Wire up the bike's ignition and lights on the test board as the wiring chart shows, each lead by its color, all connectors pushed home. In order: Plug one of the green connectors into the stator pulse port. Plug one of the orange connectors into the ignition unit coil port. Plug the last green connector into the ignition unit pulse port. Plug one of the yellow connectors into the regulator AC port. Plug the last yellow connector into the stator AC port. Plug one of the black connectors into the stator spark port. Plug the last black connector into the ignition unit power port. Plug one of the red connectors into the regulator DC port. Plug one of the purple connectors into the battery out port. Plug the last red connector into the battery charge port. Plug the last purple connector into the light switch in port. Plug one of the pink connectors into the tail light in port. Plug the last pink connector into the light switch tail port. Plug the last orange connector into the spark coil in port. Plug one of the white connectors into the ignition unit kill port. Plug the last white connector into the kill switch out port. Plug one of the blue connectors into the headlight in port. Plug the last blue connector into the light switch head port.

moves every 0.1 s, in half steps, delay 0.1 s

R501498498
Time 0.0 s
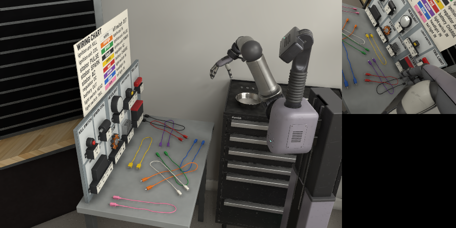C529 R567684683500600500400500496081t513490603i518589604m503590605r489590602e587625615

Rm500499500
Ri498500500m500484499r500491501
Ri496500500m500463488r500464495
Ri496500500m501452468r502446473
Ri497500500m502463463r502455456
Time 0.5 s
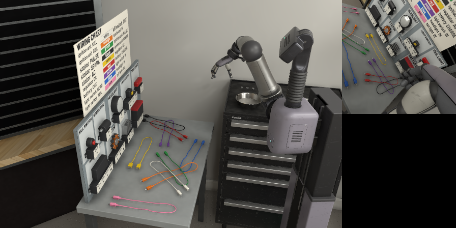C529 R567684683500600500400500496074t513490603i515589604m503563600r489567602e587625615

Rm502483472r502479460
Rr501496477
Rm500498494
Rt500501500m500500496r500500497
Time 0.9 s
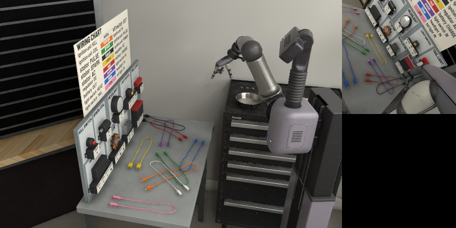C529 R567684683500600500400500496061t513490603i513589604m505537566r492534557e587625615

R499492497t500509501i500492501
R501480496t500513501i500489501
R501476496t500515501i500487501
Rt500513500i500487500
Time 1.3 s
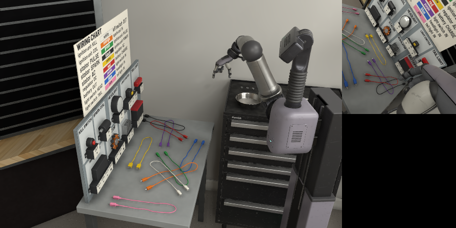C529 R567682683500600500400500496046t513499604i513580605m505537563r491534556e587625615

Rt500513500i500487500
Rt500513500i500488500
Rt500502500i500499500
Rt500511499i500490499m500500498r500500499
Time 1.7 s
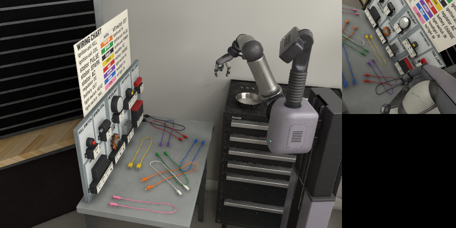C529 R568681683500600500400500496024t513514605i513565605m505537563r491534556e588624614

Rt499500500i500496500m500500499r501500500
Rt500503500r501500500
Rt500507499i500493499r500501500
R499498497t502521494i502480494m500500498r499500498
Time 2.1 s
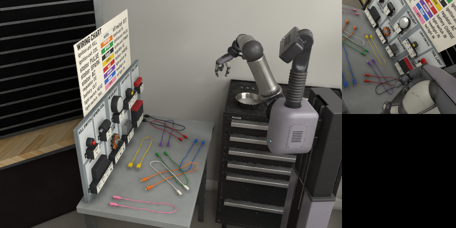C529 R568681683500600500400500496019t512517604i513561605m505537562r492534555e588624614

Rt500506499i500494499m500500501r499500500
Rt500494501i499506501
Rt499488503
Ri499508502
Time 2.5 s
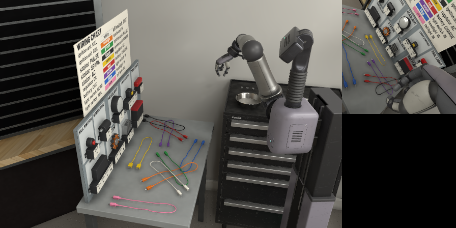C529 R567681683500600500400500496009t513524603i513555604m505537562r491534555e588624614

hold
hold
B501500501
B508498509
B521496523
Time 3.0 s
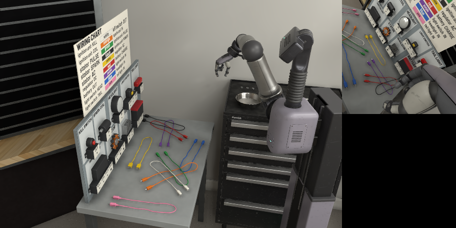C529 R567681683500600500400500496017t512519604i512560606m505537562r491534555e588624614

R492500498 B536494538
B548493550
B557492558
B561492563
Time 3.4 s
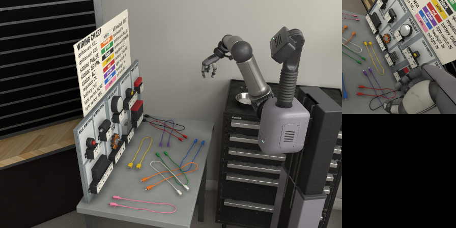C529 R544681677500600500401500486017t512519604i512560606m505537562r491534555e570625610

B561492564
B557492561
B550493553
B540494542
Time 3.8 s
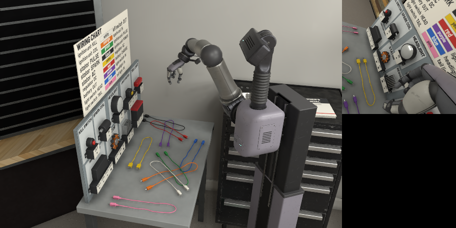C529 R500681658500600500405500468017t512519604i512560606m505537562r491534555e540624598

B526496528
B512498513
hold
hold
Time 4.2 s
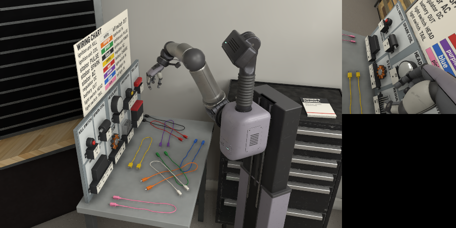C529 R481681646501600500409501459017t512519604i512560606m505537562r491534555e526624590

hold
hold
hold
hold
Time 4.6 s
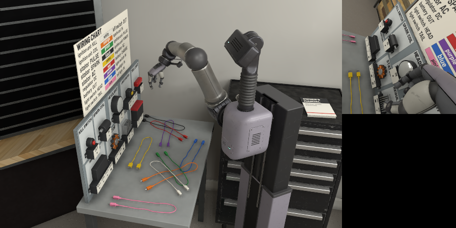C529 R482681647500600500408500460017t512519604i512560606m505537562r491534555e526624591

hold
R501480503500504500500
R498466508500508500500
R491484520498526499500
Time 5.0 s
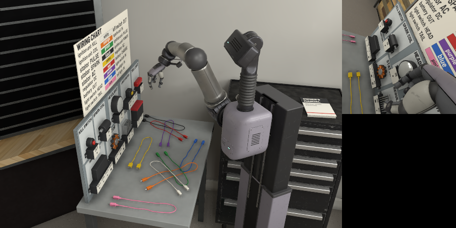C529 R482680647500600500408500460017t512519604i512560606m505537562r491534555e526624591

R486518531494544498500e474512502
R481552546490566499500e455522502
R478568556488578498500e446530504
R476576562489586501500e442536504
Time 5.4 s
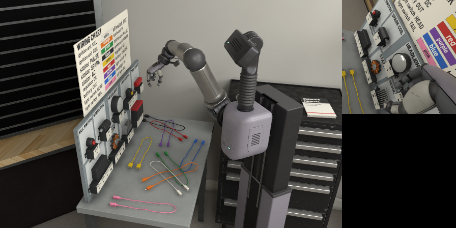C529 R480681652501600497402500479017t512519604i512560606m505537562r491534555e524626591

R478578562489590501500e441540502
R482580557489592503500e442542498
R485582548488594505500e444546490
R491586535489594507500e448548479
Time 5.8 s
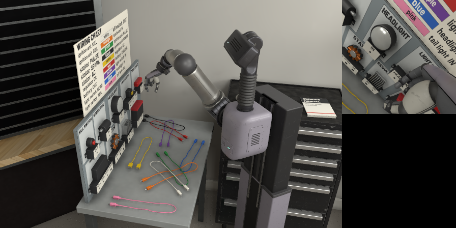C529 R476693661498600490404501526017t512519604i512560606m505537562r491534555e514631592

R495588522489594509500e454552468
R501590509490594511500e457556457
R506590500491594514500e463558450
R509592490493594515500e468560443
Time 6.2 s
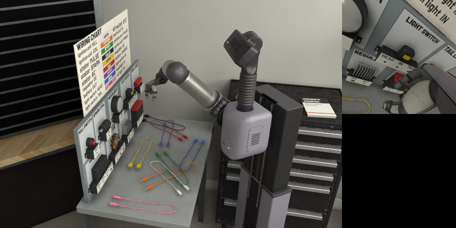C529 R474707666488598487429501571017t512519604i512560606m505537562r491534555e507639588

R514592483493594515500e475560441
R516592476495594515500
R519592468496592518500
R521592461500592519500
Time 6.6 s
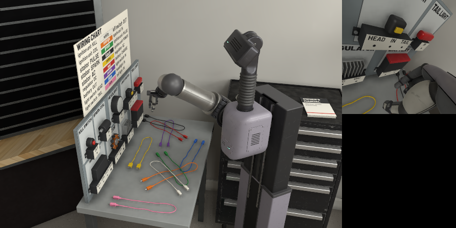C529 R475722664475596492473501596017t512519604i512560606m505537562r491534555e502649579

R524592453502592520500
R525592447506590521500
R523588440509588524500
R522586431513584525500
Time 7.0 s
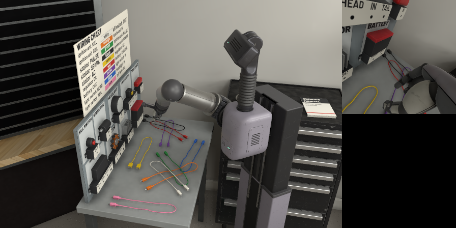C529 R478737658465593508524500597017t512519604i512560606m505537562r491534555e503650575

R526586420515582524500
R533582404519576525500e478548476
R541576387525568527500e487566443
R544566382529556526500e494566435
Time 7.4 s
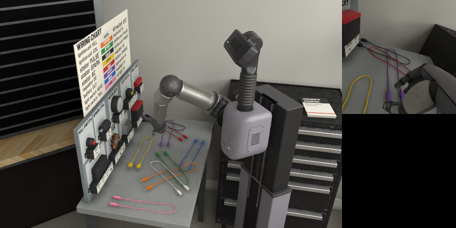C529 R481751648461586532564500577017t512519604i512560606m505537562r491534555e500651580

R543558386530546524500e493562451
R533556412527536521500e486562470
R520556439522528516500e478562491
R507550471e479552501
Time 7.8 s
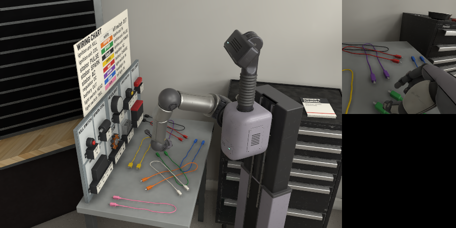C529 R488760631462574556583500556017t512519604i512560606m505537563r491534555e499661571

R501540492507508504500e479542514
R497524501
hold
hold
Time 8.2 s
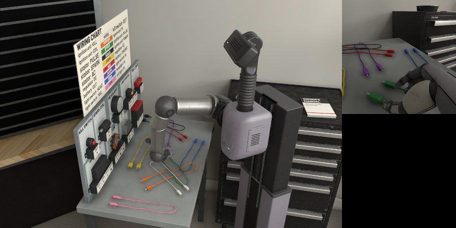C529 R488768628464568563587500550017t512519604i512560606m505537563r491534555e496668572

hold
hold
R493510515500498500500
R486520529500496500500
R481530538
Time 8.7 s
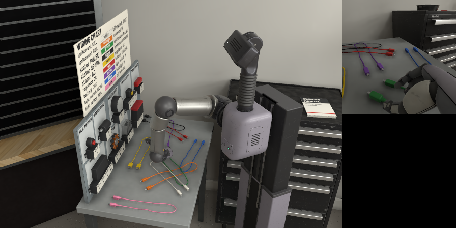C529 R488768629463568563587500550017t512519604i512560606m505537563r491534555e495669572

R480532538500496500500
R484526531
R489520522
hold
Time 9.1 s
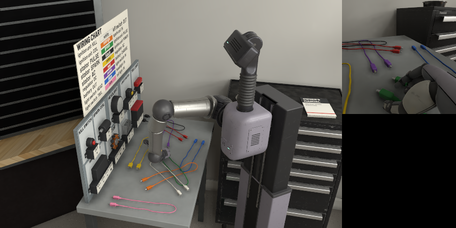C529 R485773634462568562586500552017t512519604i512560606m505537563r491534555e493675575

R498504506
hold
hold
hold
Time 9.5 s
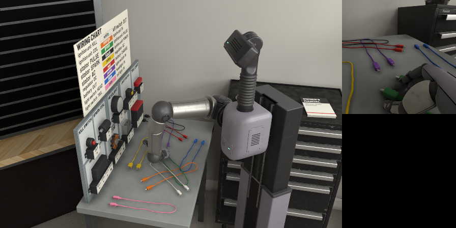C529 R484775636462568562585500552017t513519604i513560606m505537563r491534555e492676576

hold
Rt500506500i500494500
R501500498
Ri500493500
Rt500505500i501493500
Ri501493500
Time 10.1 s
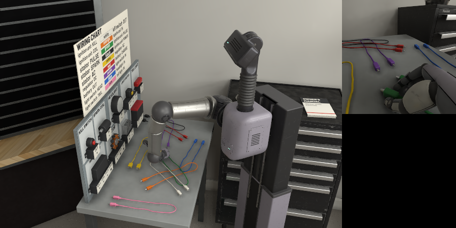C529 R484775636462568562585500552009t513524605i513555606m505537562r491534555e492676576

Rt500504500i501492499
Rt499505500i500493500
Rt499503499i500495499
Rt500511496i502488495m500500498r500500499
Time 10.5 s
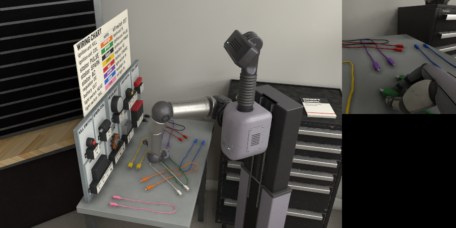C529 R484775636462568562585500552004t513526605i513549607m505537562r491534555e492676576

Rt501518493i503482492m500500497r500500497
hold
Rt500512496i500490496m500500497
Rt500509497i497492496m500500497r500500498
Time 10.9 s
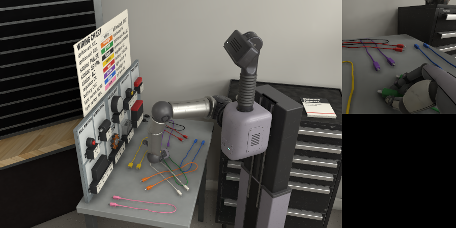C529 R484775636462568562585500552002t513527604i518547606m505537560r491534553e492676576

Rt502511497i498490496r500500498
Rt501509498i501491497m500500497r500500498
Rr500500498
Rm500500498r500501498
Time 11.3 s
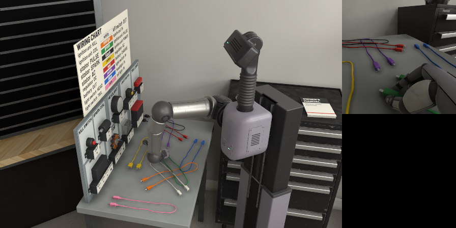C529 R484775636462568562585500552003t514527604i514548606m505537556r491534550e492677576

Rm500500498r500501498
R502496501
R502478501
R500456500t501509497m500501498r500501499
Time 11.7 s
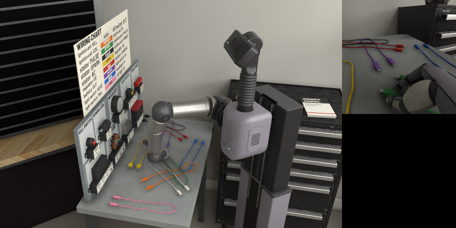C529 R484775636462568562585500552003t513527605i514548606m505537554r491535548e492676576

R499424496500494500500
R494404487500484500500
R475406467500466500500e550418455
R453422443500450500500t501510497i501490496r500501499e560436437
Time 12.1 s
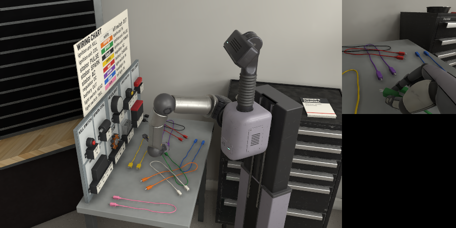C529 R483763635459569560583500556003t513527604i514548606m505538553r491536548e494667575

R432452417500440500500e548458450
R418476402500438500500t501509498e529472476
R407494397500436500500e509484499
R401504403500436500500i501491497e504500495
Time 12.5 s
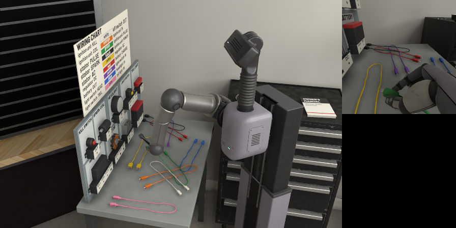C529 R472756622443569545562500579003t513527604i513548605m505538553r491537547e502658568

R397516427500438500500t502511496i502489496e491514503
R398526452500444500500t502514495i502488495e477530512
R405532482500460500500t502515494i503485494
R416534500500474500500t502517494i503483493
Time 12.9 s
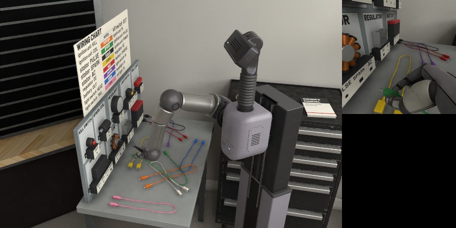C529 R455759610432569524533500594003t514528604i513548605m505538553r491537547e501660569

R436528511t502518493i503482492
R455522511t502519493i503480491
hold
Rt502513496i501486495
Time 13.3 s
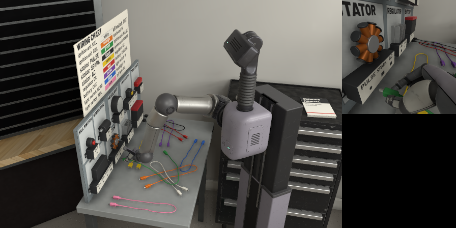C529 R445763611430569518525500597002t513528604i514548605m505538553r491537547e497666572

R497500501t501508498i501491497
hold
hold
hold
